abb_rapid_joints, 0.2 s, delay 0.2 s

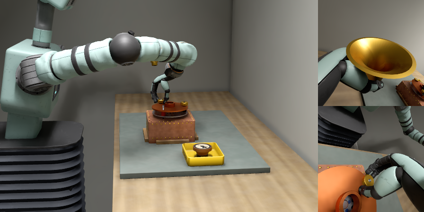R joints 111 52 -94 83 -60 90 65, 492 -78 978, 0 0 -100, -65 76 0, 27, tips 14 20 104, 20 61 105, 5 60 105. L joints 17 74 14 106 140 -57 51, 498 303 1078, 0 -95 -31, -100 0 0, 28, tips 13 -19 105, 20 -58 105, 5 -60 105. Torso joints 187. Base. Camera 349 -1661 1363, 8 97 -25, 100 -9 -1
T_ROB_R: MoveAbsJ [111.3,51.9,-94.4,82.9,-59.9,89.7,64.9], vmax, fine, tool0;
T_ROB_R: g_MoveTo 27.4;
T_ROB_R: Set_thumb [13.7,20.3,103.9];
T_ROB_R: Set_index [20.3,60.5,105.3];
T_ROB_R: Set_middle [5.1,60.2,104.8];
T_ROB_L: MoveAbsJ [16.9,74.4,13.7,106.2,139.9,-57.0,50.6], vmax, fine, tool0;
T_ROB_L: g_MoveTo 27.5;
T_ROB_L: Set_thumb [13.0,-18.9,104.6];
T_ROB_L: Set_index [20.3,-58.3,105.5];
T_ROB_L: Set_middle [5.2,-59.7,105.4];
Set_torso [186.6];
Set_base [0.0,0.0,0.0];

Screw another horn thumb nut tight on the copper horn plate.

T_ROB_R: MoveAbsJ [118.8,34.2,-105.3,66.0,-80.1,128.5,-2.4], vmax, fine, tool0;
T_ROB_R: g_MoveTo 28.4;
T_ROB_R: Set_thumb [13.6,19.0,104.0];
T_ROB_R: Set_index [20.3,60.2,105.2];
T_ROB_R: Set_middle [5.6,59.6,104.8];
T_ROB_L: MoveAbsJ [16.9,74.5,13.6,106.2,139.9,-57.0,50.7], vmax, fine, tool0;
T_ROB_L: g_MoveTo 12.9;
T_ROB_L: Set_thumb [14.1,-31.8,102.1];
T_ROB_L: Set_index [18.9,-51.4,103.5];
T_ROB_L: Set_middle [4.9,-53.6,103.9];
